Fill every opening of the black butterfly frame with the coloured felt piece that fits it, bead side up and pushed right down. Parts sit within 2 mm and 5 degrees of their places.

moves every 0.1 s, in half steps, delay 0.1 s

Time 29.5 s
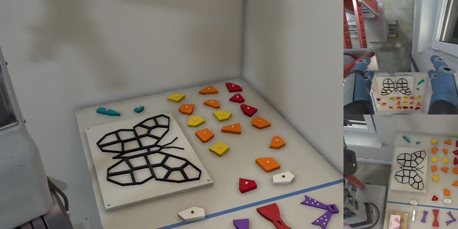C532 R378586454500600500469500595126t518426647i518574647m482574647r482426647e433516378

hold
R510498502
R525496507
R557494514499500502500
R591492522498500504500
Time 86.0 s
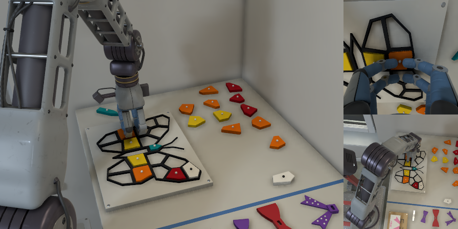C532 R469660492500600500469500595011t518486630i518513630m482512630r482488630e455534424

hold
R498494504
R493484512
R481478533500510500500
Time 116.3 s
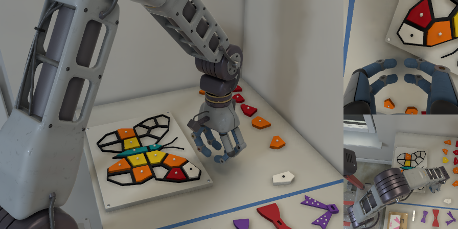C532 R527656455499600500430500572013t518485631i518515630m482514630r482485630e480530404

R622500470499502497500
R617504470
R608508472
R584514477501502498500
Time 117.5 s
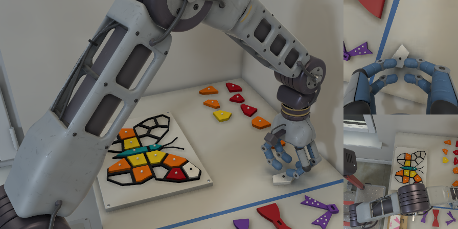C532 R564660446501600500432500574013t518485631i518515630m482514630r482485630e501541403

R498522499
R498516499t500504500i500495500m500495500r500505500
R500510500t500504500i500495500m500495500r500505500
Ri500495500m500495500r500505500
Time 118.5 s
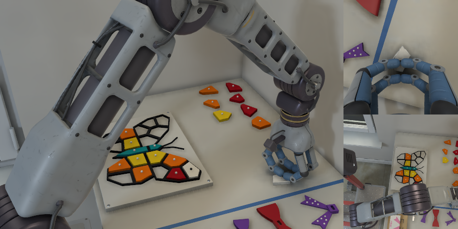C532 R564664446500600500432500574000t518492630i518508630m482506629r482494629e502543404

R500476500
R486458513500496500500
R460448537499488502500
R433454560499472502500
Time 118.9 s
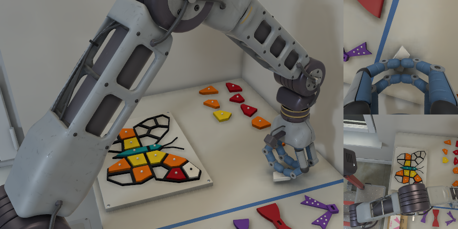C532 R563660446500600500432500573000t518492630i518508631m482506629r482494630e500541403

R415476575500456500500
R405494583500444500500
R402502586500440500500
R401500583500438500500
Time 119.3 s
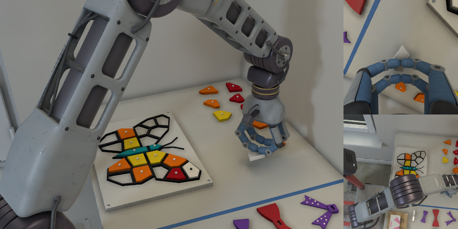C532 R547654460500600500415500552000t518492630i518508630m482506629r482494630e490537408

R400500581500438500500
R400500581499438502500
R399500583499438502500
R399500583502438501500
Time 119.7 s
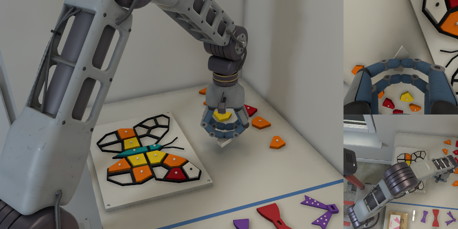C532 R527654477501600499401501512000t518492630i518508630m482506629r482494630e481536416

R400500581502438501500
R400500579502438501500
R399500578499438502500
R401502577499446502500
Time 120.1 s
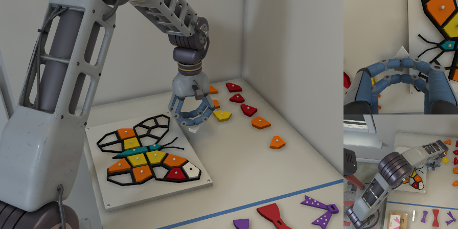C532 R507654493501600500405501468000t518492630i518508630m482506629r482494630e472538423

R409508574499458502500
R429514559502474501500
R456520537
R479518517
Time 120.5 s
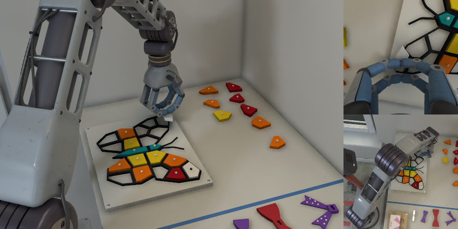C532 R488656508500600499420500440000t518492630i518508630m482506629r482494630e464543433

R492512508
hold
hold
hold
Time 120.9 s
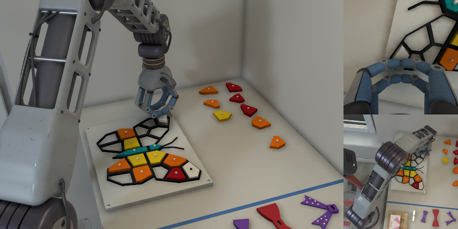C532 R486658510500600500420500440000t518492630i518508630m482506629r482494630e463544434

hold
R502502501t500503499i500494496
R502506501
R502510501
R500512500
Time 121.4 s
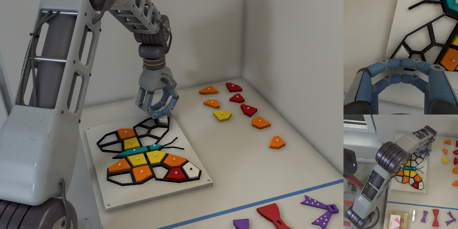C532 R486658510500600500420500440000t518492631i518508630m482506629r482494630e464544434

R500514500
R500514500
R500510500
hold
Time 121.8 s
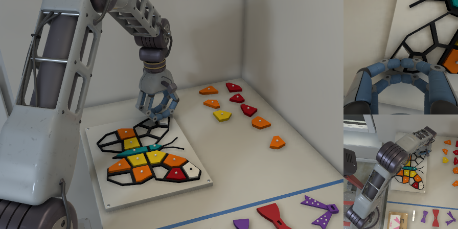C532 R486661510500600500420500441000t518493630i518508630m482506629r482494630e464545435

hold
R500500500t500501500i500496498m500498499r500502499
R500498500t500499500i500499500m500499500r500501500
Ri500501500m500501500r500499500
R500498500t500499500
Rt500499500i500502500m500501500r500499500
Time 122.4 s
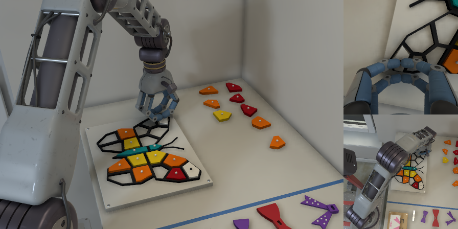C532 R486660510500600500420500441000t518492630i518508630m482507630r482494630e464545435

Rt500497500i500504500m500503500r500496500
Rt500494500i500506500m500507500r500493500
Rr500493500
hold
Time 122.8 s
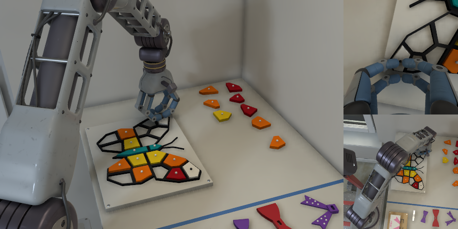C532 R486660510500600500420500441007t518489630i518512630m482510630r482490630e464545435

hold
R512488503
R528478506
R565476511m500500501
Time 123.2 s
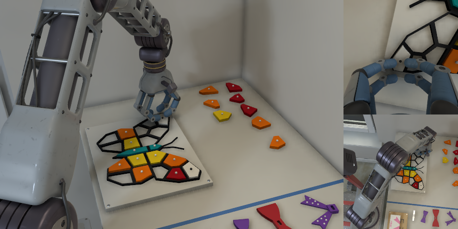C532 R487660510500600500420500440013t518485630i518515630m482515630r482485630e464545435

R599486517500498500500
R625494519
R630498521500498500500
R627504520
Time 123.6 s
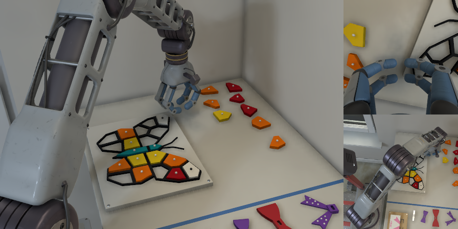C532 R504656513500600500420500440013t518485630i518515630m482515631r482485630e473549436

R612510518
R578516512501498498500
R544520508
R518514503
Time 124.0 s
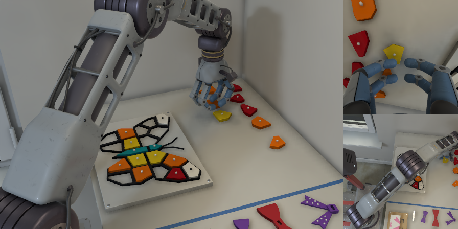C532 R526658516500600500421499439013t518485630i518515630m482515631r482485630e484560440

hold
hold
hold
hold
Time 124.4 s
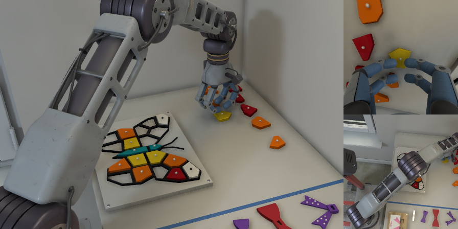C532 R529660517500600500421500439013t518485630i518515630m482515631r482485630e486561441

R500508500t500503500i500497500m500496499r500503500
R500518500t500505500i500495500m500495499r500504500
R500522500m500495500r500504500
R500516500t500504500i500495500m500495500r500505500
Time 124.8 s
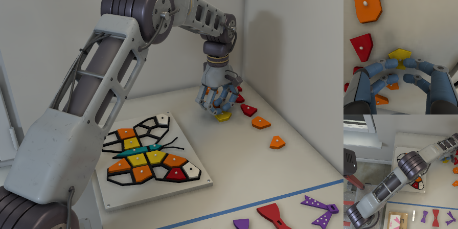C532 R529662517500600500421500439007t518489630i518512630m482511630r482488630e486562441

R500510500t500503500i500495500m500496500r500505500
Rt500503500i500495500m500495500
Rt500501500i500495500m500496500r500505500
Rt500500499i500498498m500498499r500501499
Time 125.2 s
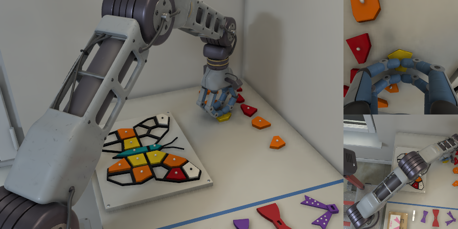C532 R529663517500600500421500439000t518492631i518508631m482507631r482492630e486563442

Rt500503498i500495496m500496497r500504497
Rt500503497m500496496
Rt500504498i500494497m500495497r500505497
R500492500
R500476500
R484458491
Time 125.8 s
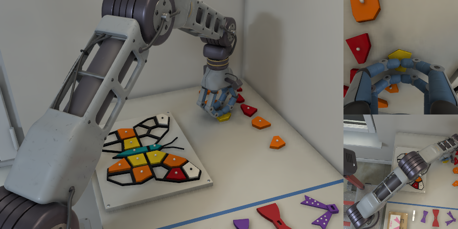C532 R529663517500600500421500439000t518491630i518508631m482506630r482493630e486563442

R456448475
R424454454500502500500
R403474443
R393492434499502502500
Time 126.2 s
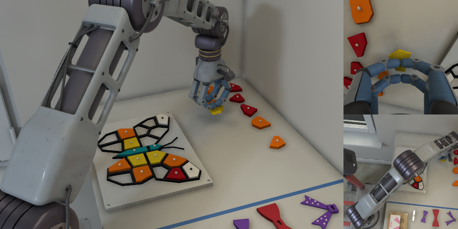C532 R521654512501600500421501439000t518492630i518507631m482505630r482493630e481553436

R391500435499502502500
R391500433
R391500435500504500500
R395502435
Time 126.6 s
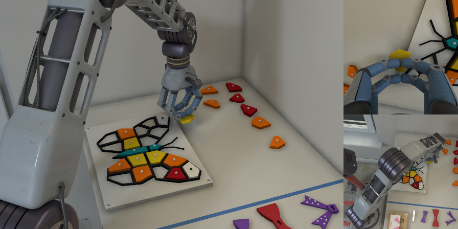C532 R499654499500600500420500440000t518492630i518507631m482505630r482493630e469539427

R404506441
R422514453
R450520470
R478518486
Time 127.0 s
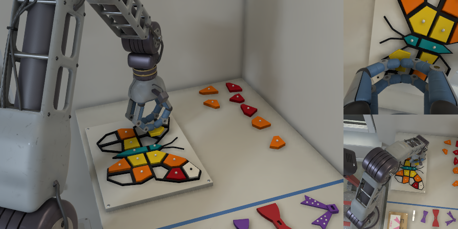C532 R480655488501600501419501441000t518492630i518507631m482505630r482493630e459531418

R493510497
hold
R500500500
hold
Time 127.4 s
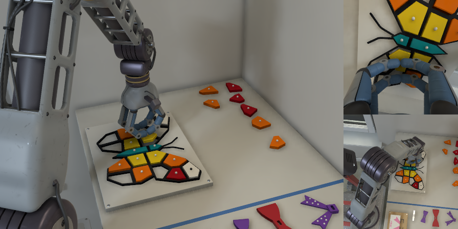C532 R477657486500600500419500441000t518492630i518507631m482505630r482493630e458531419

hold
R500504500500502500500
R501506498
R501512498
R500514500
R500516500
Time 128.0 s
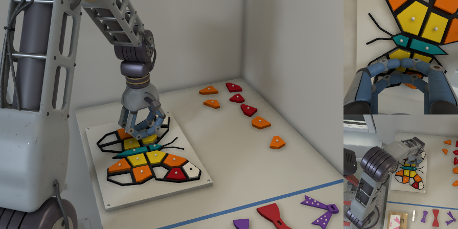C532 R477658486500600500418500442000t518492630i518507631m482505630r482493630e458531419

R500512500
R500508500
hold
hold
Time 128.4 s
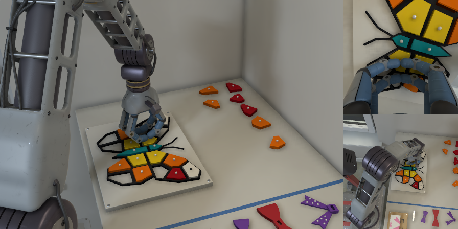C532 R477661486500600500418500442000t518492630i518507630m482505630r482493630e458532420

R500500500t500502499i500497498m500498499r500502499
R500498500t500500501i500499500m500499500r500501500
Rt500499500i500501500m500501500r500499500
hold
Rt500498500i500502500m500501500r500499500
